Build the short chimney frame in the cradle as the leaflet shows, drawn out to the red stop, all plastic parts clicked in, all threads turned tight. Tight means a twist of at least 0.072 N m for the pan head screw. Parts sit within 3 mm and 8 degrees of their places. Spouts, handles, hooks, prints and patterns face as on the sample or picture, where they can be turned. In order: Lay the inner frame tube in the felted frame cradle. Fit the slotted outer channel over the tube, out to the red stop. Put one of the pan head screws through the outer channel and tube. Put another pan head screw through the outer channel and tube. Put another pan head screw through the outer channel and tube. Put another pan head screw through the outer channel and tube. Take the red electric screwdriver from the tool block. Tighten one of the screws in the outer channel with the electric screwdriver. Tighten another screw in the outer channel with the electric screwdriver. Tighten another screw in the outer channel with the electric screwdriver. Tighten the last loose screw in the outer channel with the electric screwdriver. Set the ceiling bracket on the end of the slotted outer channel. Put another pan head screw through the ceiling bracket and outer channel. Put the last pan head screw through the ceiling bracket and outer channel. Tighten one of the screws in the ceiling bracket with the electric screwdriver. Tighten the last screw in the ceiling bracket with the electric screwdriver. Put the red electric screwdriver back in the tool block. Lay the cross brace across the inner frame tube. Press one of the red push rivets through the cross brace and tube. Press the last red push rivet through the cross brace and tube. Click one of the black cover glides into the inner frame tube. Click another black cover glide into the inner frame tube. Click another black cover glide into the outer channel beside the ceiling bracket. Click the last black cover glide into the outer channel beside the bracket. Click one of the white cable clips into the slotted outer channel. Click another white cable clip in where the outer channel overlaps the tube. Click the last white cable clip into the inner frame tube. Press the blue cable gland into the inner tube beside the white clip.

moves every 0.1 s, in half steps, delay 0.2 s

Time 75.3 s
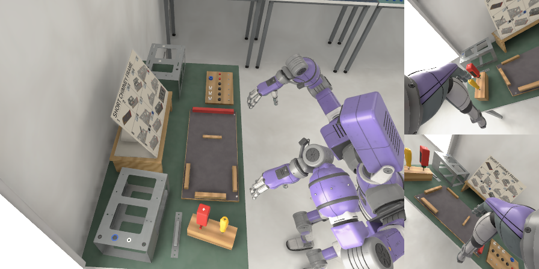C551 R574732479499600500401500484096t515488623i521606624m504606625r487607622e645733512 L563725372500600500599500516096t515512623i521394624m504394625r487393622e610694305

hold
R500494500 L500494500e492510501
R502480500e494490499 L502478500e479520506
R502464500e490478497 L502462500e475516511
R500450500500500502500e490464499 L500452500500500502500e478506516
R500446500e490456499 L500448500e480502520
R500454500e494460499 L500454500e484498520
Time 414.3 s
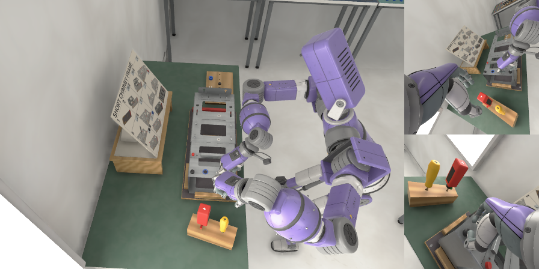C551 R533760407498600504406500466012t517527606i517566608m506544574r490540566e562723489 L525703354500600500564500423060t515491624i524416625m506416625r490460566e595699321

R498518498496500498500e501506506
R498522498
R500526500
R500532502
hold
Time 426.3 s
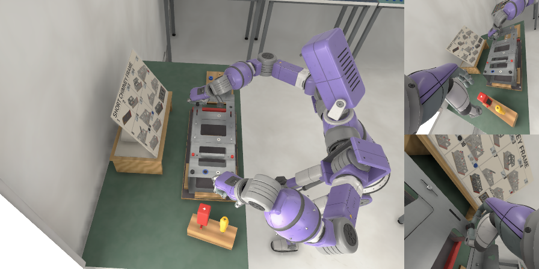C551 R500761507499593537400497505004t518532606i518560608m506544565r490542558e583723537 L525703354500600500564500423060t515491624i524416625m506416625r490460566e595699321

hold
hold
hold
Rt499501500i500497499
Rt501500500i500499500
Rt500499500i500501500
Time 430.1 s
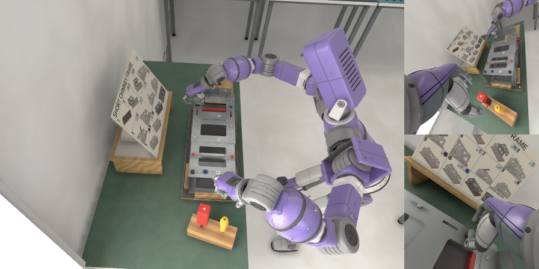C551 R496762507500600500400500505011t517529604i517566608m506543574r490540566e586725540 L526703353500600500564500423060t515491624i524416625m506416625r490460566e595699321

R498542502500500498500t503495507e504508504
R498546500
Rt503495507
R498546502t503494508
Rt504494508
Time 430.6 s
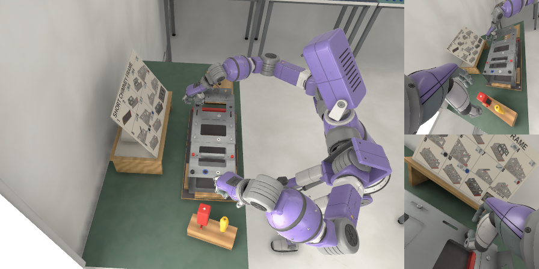C551 R496762506500600499400500505011t516529605i517566608m506543574r490540566e586725540 L526703353500600500564500423060t515491624i524416625m506416625r490460566e595699321

hold
hold
hold
R500518502504498496500t504493507i500501499
R501490508t504492508i500501500
R508464523504500500500t503491506
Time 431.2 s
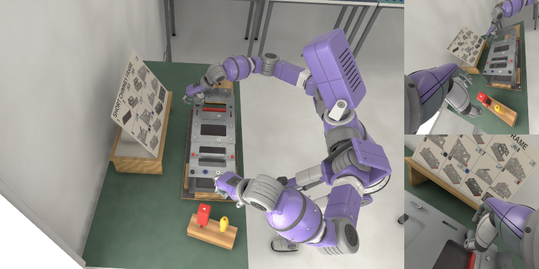C551 R496761507502600500400502504011t518529607i517567608m506543574r490540566e586724540 L526703353500600500564500423060t515491624i524416625m506416625r490460566e595699321

R522446542508498501500
R530440561510496503500t498502497
R536452575510496501500t497505495
R539466585510494501500t497505495e552476541
R541484586512492503500t498503497
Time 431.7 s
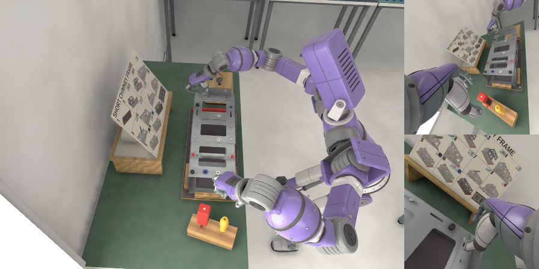C551 R502749520501600507400501502017t519523610i517567608m506544574r490540566e592719546 L525703354500600500564500423060t515491624i524416625m506416625r490460566e595699321

R541508588512488503500
R537534585512486503500t500501499
R532554581512484503500
R530568573510482503500
R529570569508484503500
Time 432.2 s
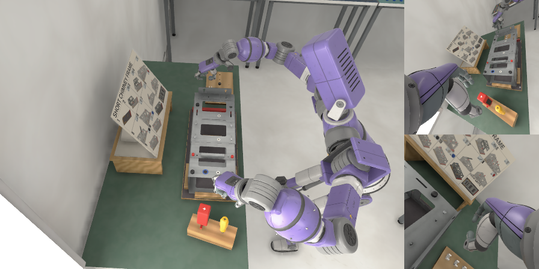C551 R512754544497598519400499490014t517526606i517567608m506544574r490540566e609719556 L525703354500600500564500423060t515491624i524416625m506416625r490460566e595699321

R531570571508484503500
R531568571508486503500
R534566573509488505500
R538562577509490505500
R538558577508490503500
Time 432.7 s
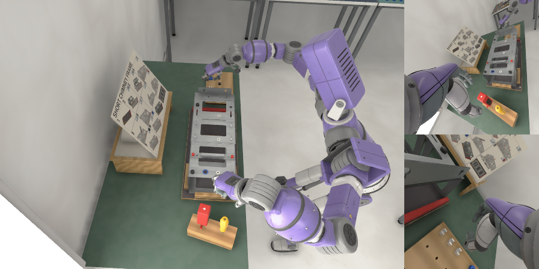C551 R521772564490596526403497476014t517527606i517567608m506544574r490540566e622720560 L525703354500600500564500423060t515491624i524416625m506416625r490460566e595699321

R540558578508490503500
R540558574509492505500
R537562569507494505500
R530562557506494503500
R518554536
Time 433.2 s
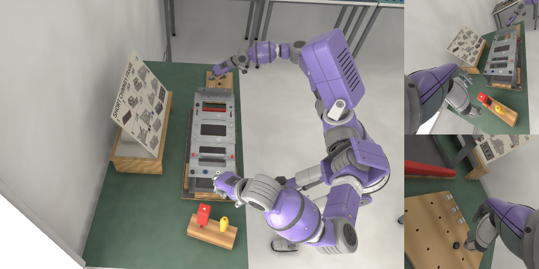C551 R531789585484594532405495468014t517526606i517567608m506544574r490540566e629721561 L525703354500600500564500423060t515491624i524416625m506416625r490460566e595699321

R510540519
R505522508
hold
hold
hold
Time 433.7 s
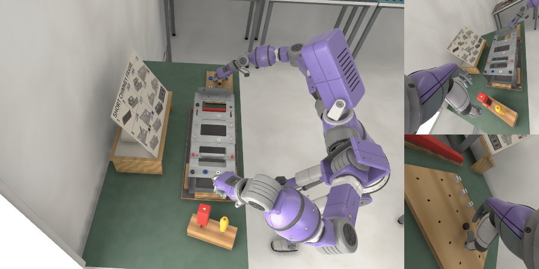C551 R534797590483593533406495467014t517526606i517567608m506544574r490540566e627725560 L525703354500600500564500423060t515491624i524416625m506416625r490460566e595699321

hold
R498510496500498504500
R497520494501498506500
R498520496500500504500
R500514500
R500508500
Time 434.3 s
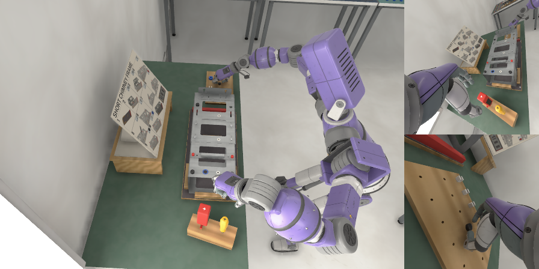C551 R533801589480592533406492466014t517526606i517567608m506544574r490540566e627726560 L525703354500600500564500423060t515491624i524416625m506416625r490460566e595699321

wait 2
Rt500502500i500497500
Rt500505500i500495500
Ri500495500
Ri501495500
Ri501495500
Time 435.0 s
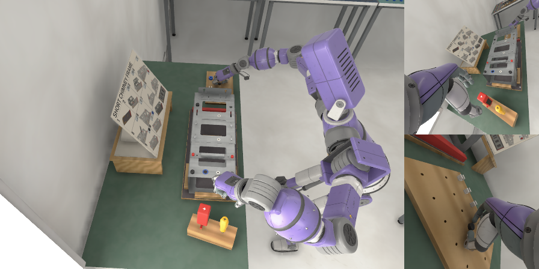C551 R533801589480592533406492466009t517529606i518564608m507544574r490540566e627727560 L525703354500600500564500423060t515491624i524416625m506416625r490460566e595699321

Rt501501500i501495500
Rt500498500i500499499
Rt500501499i500497498m500500498r500500498
Rt500502498m500500497r500500497
Rt501504499i501495498m500500497
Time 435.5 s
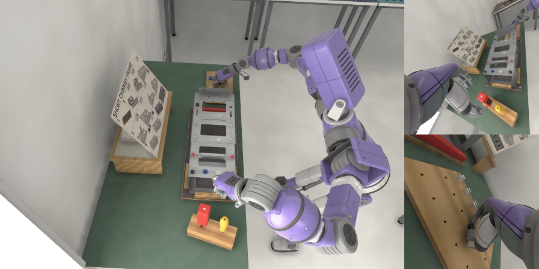C551 R533801589480592533406492466006t517530606i518560608m507544574r490540565e627727560 L525703354500600500564500423060t515491624i524416625m506416625r490460566e595699321

Rm500500497r500500497
Rm500500497r500500497
Rt500502499m500500497
Rm500500497r500500497
Rm500500497
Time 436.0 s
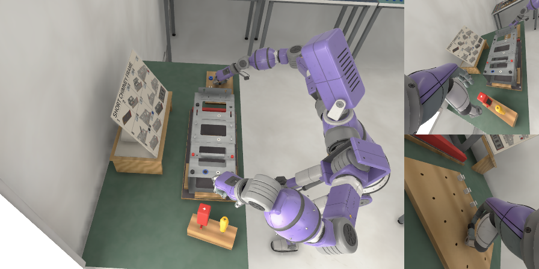C551 R533801589480592533406492466004t518532606i518560608m507544569r490541560e627727560 L525703354500600500564500423060t515491624i524416625m506416625r490460566e595699321

hold
Rm500501498r500501499
hold
R500494500
R500488500m500500499r500501499
R500482498
R499476494500498500500
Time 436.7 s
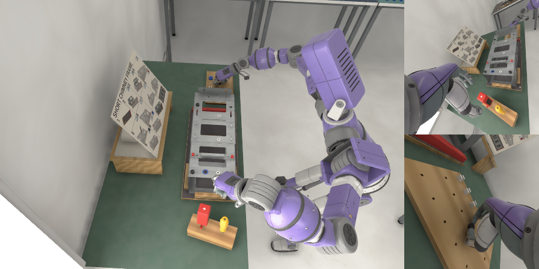C551 R533800589480592533406492466005t518532606i518560608m507545565r490542558e627726560 L525703354500600500564500423060t515491624i524416625m506416625r490460566e595699321

R502460484500494500500
R505448467500488500500
R507440447500480500500
R509436431498476500500
R510434421498472500500
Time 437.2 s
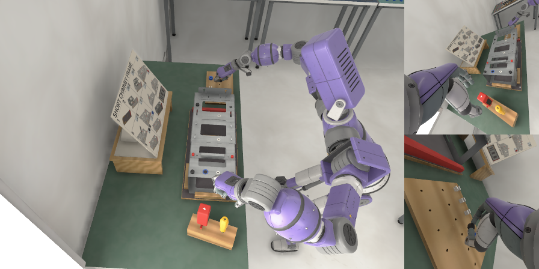C551 R534789582477592532410492457005t518532606i518560608m507545564r490542557e632720562 L525703354500600500564500423060t515491624i524416625m506416625r490460566e595699321

R510438419500472500500
R508438421500474500500
R508434421498474500500
R508430425498476498500
R507428429498480498500
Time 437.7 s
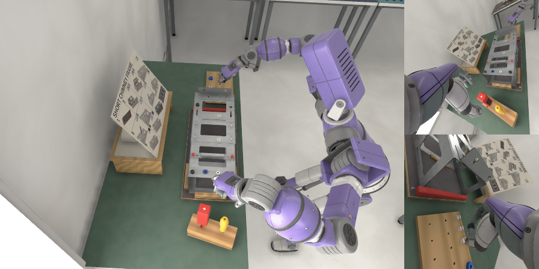C551 R537771560470592525423492436005t518532606i518560608m507545564r490542557e640711562 L525703354500600500564500423060t515491624i524416625m506416625r490460566e595699321

R505424431498482500500
R505422433498484500500
R505428429498484498500
R504436423500484500500
R505456413500482500500
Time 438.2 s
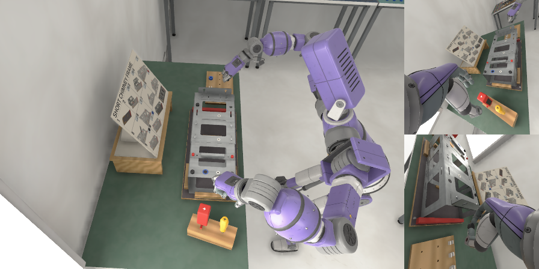C551 R538751541467592519435492425005t518532606i518560608m507545564r490542557e641709562 L525703354500600500564500423060t515491624i524416625m506416625r490460566e595699321

R506480405498478500500
R506510405498478500500
R507534409500480500500
R506550419500482498500e470518499
R505556431498484498500e470516497
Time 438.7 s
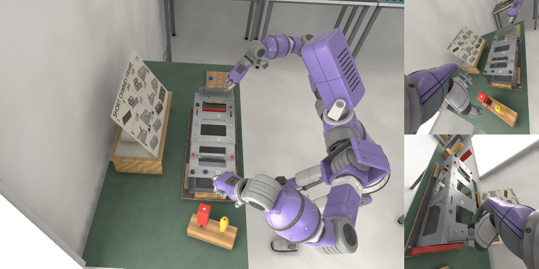C551 R540748516464592513450493414005t518532606i518560608m507545564r490542557e634714562 L525703354500600500564500423060t515491624i524416625m506416625r490460566e595699321

R502548456498490500500
R502540476
R501520492500498500500
hold
hold
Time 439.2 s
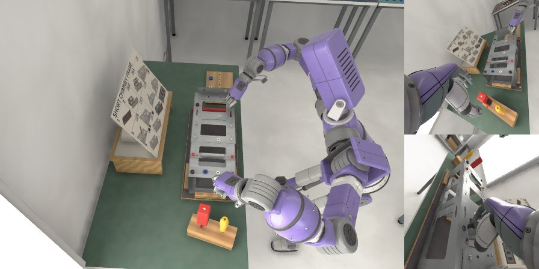C551 R541759504463592510457492410005t518532606i518560608m507545564r490542557e629717561 L525703354500600500564500423060t515491624i524416625m506416625r490460566e595699321

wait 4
R502506500502500498500
R504510502506500497500
R502510500
R500508498
R498506498
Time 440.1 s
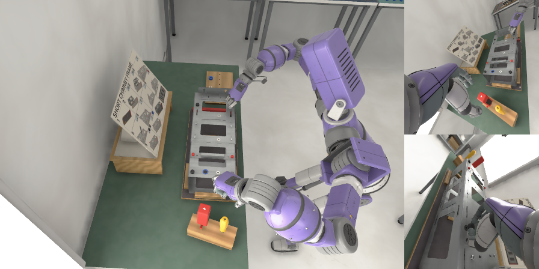C551 R541761505464593512457495410005t518532606i518560608m507545564r490542557e629717561 L525703354500600500564500423060t515491624i524416625m506416625r490460566e595699321

R498506500
R500508500
R500508500
hold
hold
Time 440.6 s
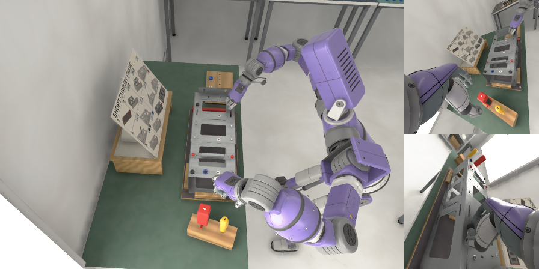C551 R541763505464593512457495410005t518532606i518560608m507545564r490542557e628718561 L525703354500600500564500423060t515491624i524416625m506416625r490460566e595699321

hold
Rt499501500i500497499
Rt500499500i500499500
Ri500501500
Rt500498500i500502500
Rt500498500i500502500
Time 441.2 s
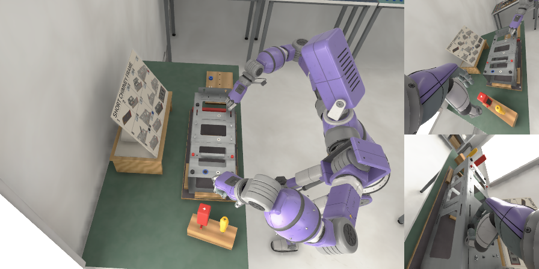C551 R541763505464593512457495410006t518532607i518560609m507545564r490542557e628718561 L525703354500600500564500423060t515491624i524416625m506416625r490460566e595699321

Rt500497500i500503500
Rt500497500i500503500
Rt500499500i500503499m500499504r500499504
Rm500499507r500499505
Rm500499507r500499506
